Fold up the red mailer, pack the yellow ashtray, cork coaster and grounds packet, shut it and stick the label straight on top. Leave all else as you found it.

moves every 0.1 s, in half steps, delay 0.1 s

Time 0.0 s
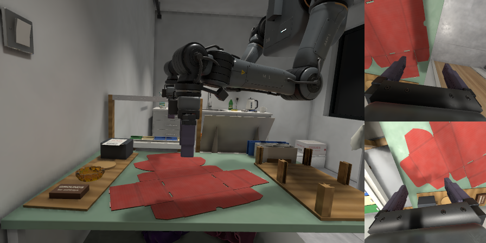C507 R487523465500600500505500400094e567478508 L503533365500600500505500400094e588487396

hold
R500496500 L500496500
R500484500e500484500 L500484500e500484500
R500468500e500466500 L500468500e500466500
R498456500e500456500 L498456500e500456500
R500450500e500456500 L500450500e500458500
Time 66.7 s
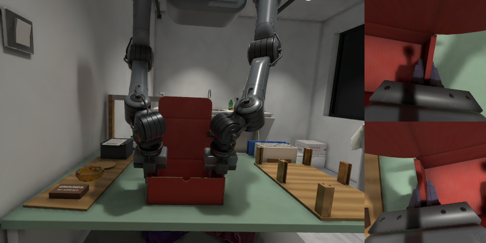C507 R477570397496590544600501506013e457464439 L530571400499592540600499506014e569459424

L500512506
L500512506
L499512508
L501512508
hold
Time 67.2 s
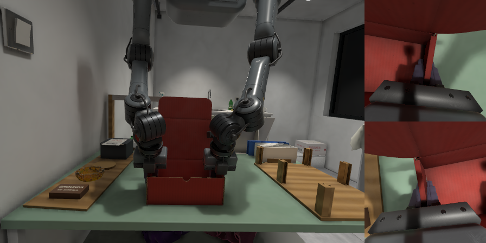C507 R477570397496590543600501506013e457464439 L530571400499592538600499505015e569459425

hold
hold
R500500502504500500510 L501510510512500499510
L501510510512500499506
hold
hold
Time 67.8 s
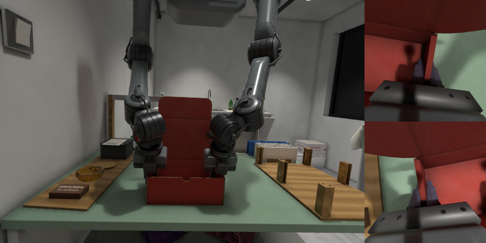C507 R477570397497590543600501506013e456464439 L530572400499593538600499505014e570459425

hold
hold
R500488502
R504450502506500502500 L501510510
R502416502508500503513
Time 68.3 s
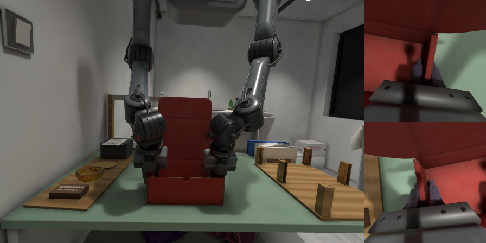C507 R478567397496590544600501506023e458464442 L529572400498593537600499506020e569459425

R498404502 L501512510
R485416507 L499506510514500501504
R452450500498500500500 L493490514522500502500
R507528513502500500500 L493502510500500502500
hold
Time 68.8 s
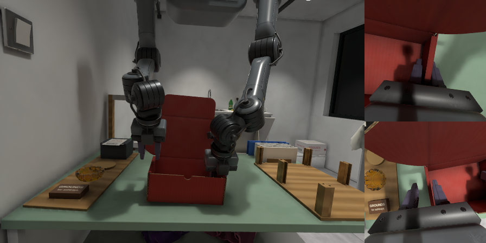C507 R473549397496589545600502505036e461464450 L529571400500592539600498506020e570460426

hold
L502502500508500499496
L496504502506500500500
L504504502
R504502500
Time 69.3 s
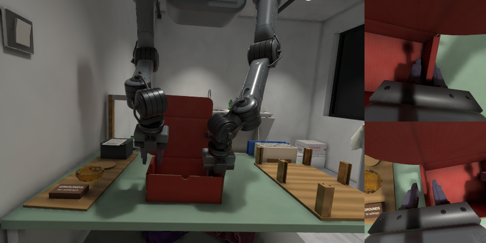C507 R477553397496588546600502506036e461464448 L529572401501593536600497506020e571460427

hold
R498500500498500500500 L502500500506500500504
R482482499494504500500 L502468500
R460462497490510499500 L500428498504504502500
R434466499490510499500 L498404498502506502500
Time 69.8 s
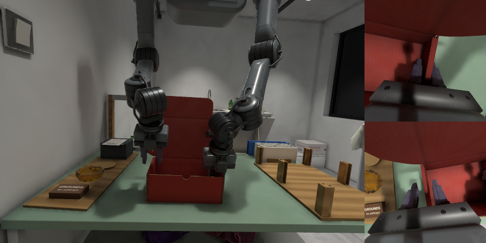C507 R475550397497590544600502503036e461464453 L530567401501593537600497505021e574461431

R410486501490504499500 L502398496500506502500
R400500502488500499500 L523418490491504507500
R401510506488498497500 L554448482479500514500e524510584
R412526517492500497500 L578466480473498516500e553508588
R418540526 L582470478471498518500
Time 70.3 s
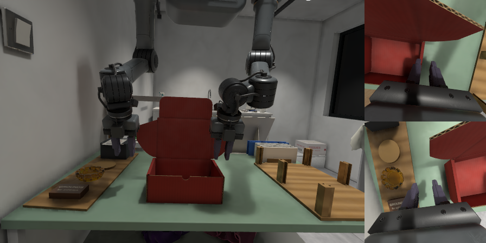C507 R451549398500594534600500500036e456463460 L538546398494596527600505502025e578464451

R419552530 L578470474468496520500
R425558534 L578470476470496520500
R448544528 L555478486479498514500
L521492494
L502500496498500502500
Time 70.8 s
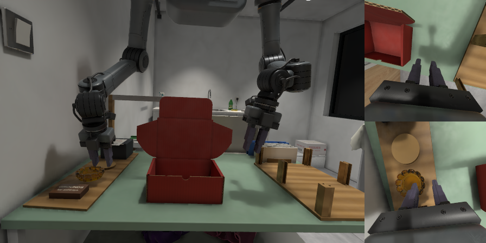C507 R433561405500594534600499500036e446462459 L556539393479598503598521501025e596462464

R500500498
hold
hold
hold
hold
hold
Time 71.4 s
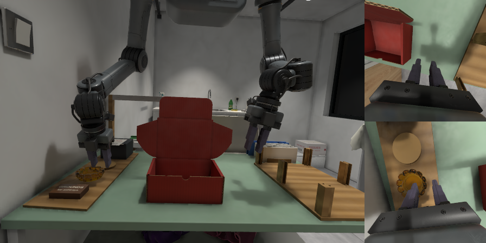C507 R433561405500594534600500500036e446462460 L556539393479598503598521501025e596462463

R502500500
hold
R502502500
hold
hold
R493522512500496500500
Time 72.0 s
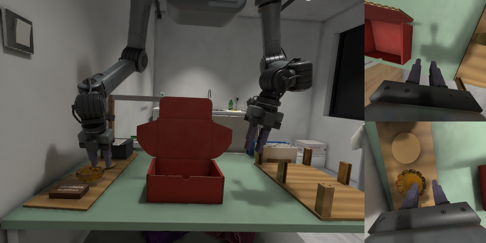C507 R433561405500594534600500500036e446462460 L556539393479598503598521501025e596462463

R486544523500492500500
R489544519
R496532506500498500500
R500516498
hold
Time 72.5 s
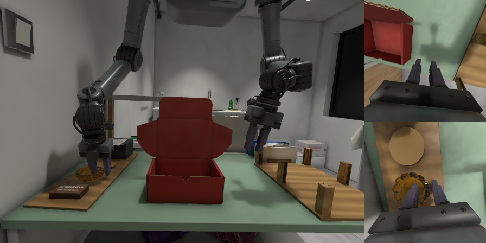C507 R431570408499594534600500504036e441462457 L556539393479598503598521501025e596462463

R500500500
R500500500500500500464
hold
hold
hold
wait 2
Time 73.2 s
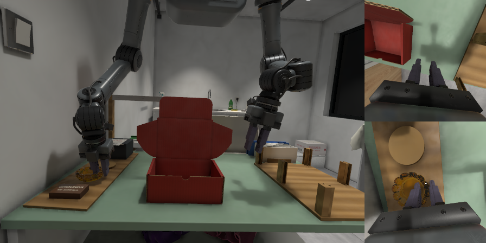C507 R431570408499594534600500504017e441462457 L556539393479598503598521501025e596462463

hold
hold
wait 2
R506460498
R517420491498498500500
R538418477490490499500
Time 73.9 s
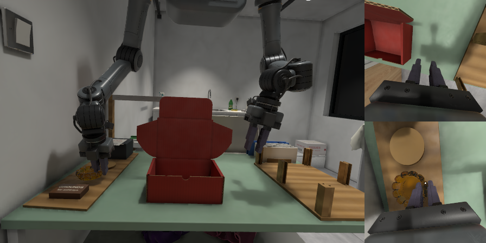C507 R432564408499594533600500504016e444461462 L556539393479598503598521501025e596462463

R559434460482484497500
R576444452478482496500
R582450452478482498500
R587460459480484498500
R591468467486490497500
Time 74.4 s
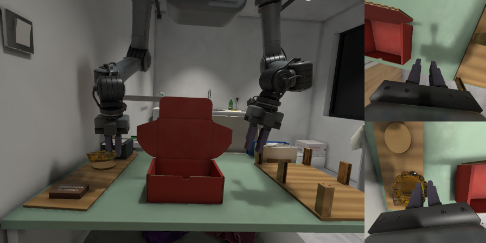C507 R451547397497599516598500519016e447460469 L556539393479598503598521501025e596462463

R596478481500500498500
R601488490510508501500
R607496496514512503500
R606500502514512503500
R606500506514512501500
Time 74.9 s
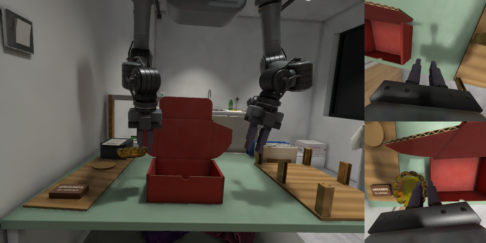C507 R478543394497598520599500516016e454462462 L556539393479598503598521501025e596462463

R606500504516512501500
R608500502516512501500
R600500502512512503500
R562498503508508503500
hold
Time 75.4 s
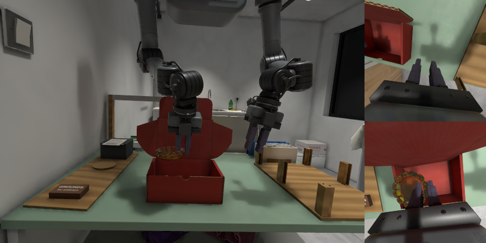C507 R506544395498594533600500505016e467463451 L556539393479598503598521501025e596462463

hold
R498500500
R500508500
R500546498
R498586496
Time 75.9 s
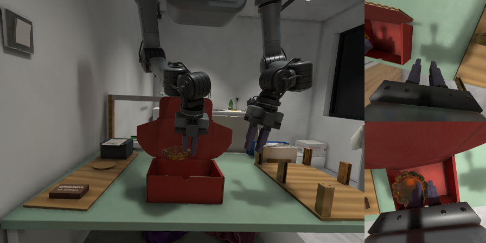C507 R507546395499594534600500504016e467464449 L556539393479598503598521501025e596462463

R500604496
R500598498
R498570498
R496542500498500500520e501496464
R498518500e497498482
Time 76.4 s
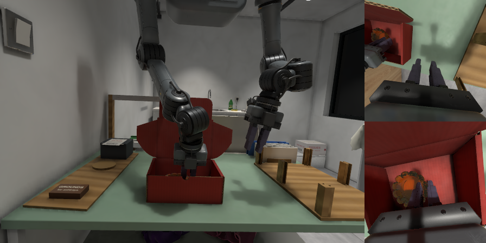C507 R507569394499594534600500504016e468463435 L556539393479598503598521501025e596462463

hold
hold
hold
hold
hold
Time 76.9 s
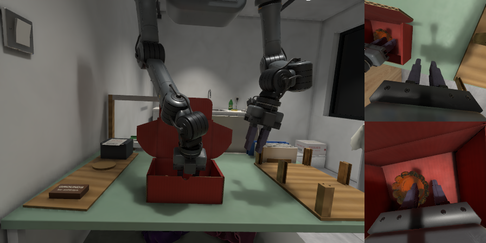C507 R506571394499594533600500504036e467463434 L556539393479598503598521501025e596462463

hold
R500468500
R500434500
R498412502
R490404501
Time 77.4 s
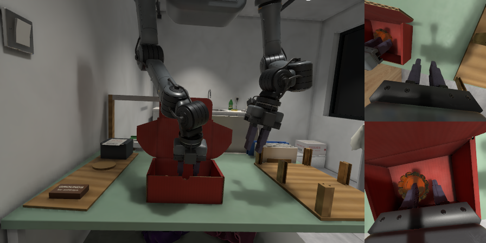C507 R506559394499594533600500504036e466464443 L556539393479598503598521501025e596462463

R468422500502504500500
R442450500502506500500
R418476500502508500500
R402492498500510500500
R396498496500510500500
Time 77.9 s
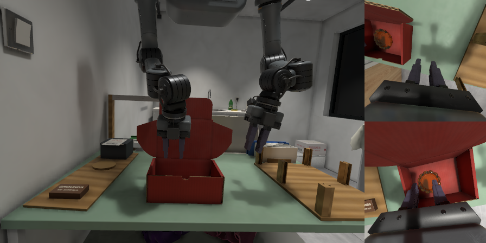C507 R489546394501594533600499498036e463463455 L556539393479598503598521501025e596462463

R396500496500510500500
R396500496500512502500
R396502498500512502500
R399504504500510500500
R407506511500510500540
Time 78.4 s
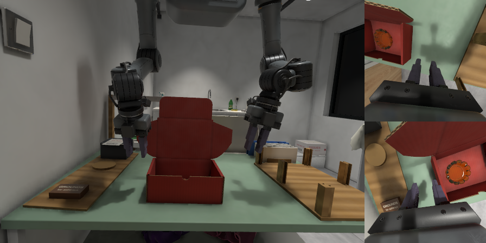C507 R460547393505594533599499487036e461463458 L556539393479598503598521501025e596462463

R416512528500504502540
R425518542500498502540
R433526561500492500540
R442532574500490500540
R448536582500488500540
